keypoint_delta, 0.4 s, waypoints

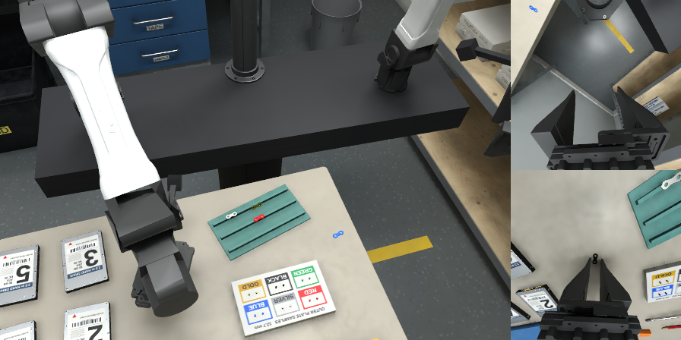R -126 710 323, 0 100 0, 99 0 -13, 17. L 377 528 466, 2 100 -2, 44 1 90, 75. Camera 726, 1 80 60, 100 -1 0

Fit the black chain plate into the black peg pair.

R501503499499501502499501502 L500500500
